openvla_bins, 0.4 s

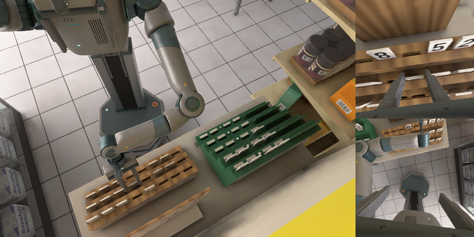R -260 -215 659, -1 43 90, -99 12 -7, 128. L -199 292 1000, 19 73 66, -88 43 -22, 51. Base. Camera 1150, 1 -43 -90

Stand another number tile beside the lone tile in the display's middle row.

128 128 128 128 128 128 255 128 129 128 127 129 128 69 128 128 128
